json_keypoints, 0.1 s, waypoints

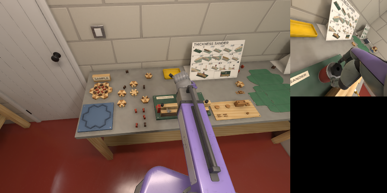R 661 129 123, 0 0 -100, 82 -58 0, 28, tips 15 15 122, 15 80 123, 6 36 86, -8 32 78, -18 32 70. Base. Camera 26 197 828, 57 20 -80, 33 -94 0
{"arm": {"points": [661.2, 129.9, 242.5, 641.1, 143.3, 122.5, 680.5, 115.4, 122.5], "thumb": [14.6, 14.8, 121.8], "index": [15.3, 80.1, 123.1], "middle": [6.3, 36.1, 86.4], "ring": [-8.3, 31.6, 77.7], "little": [-18.3, 32.1, 69.9]}, "base": [0.0, 0.0, 0.000]}

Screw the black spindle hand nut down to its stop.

{"arm": {"points": [660.8, 129.3, 271.0, 633.4, 148.4, 151.0, 687.7, 109.4, 151.0], "thumb": [15.0, 1.2, 121.9], "index": [15.3, 93.2, 121.8], "middle": [6.3, 36.3, 86.6], "ring": [-8.3, 31.6, 77.3], "little": [-17.6, 31.8, 70.2]}, "base": [-1.0, 0.4, 0.000]}
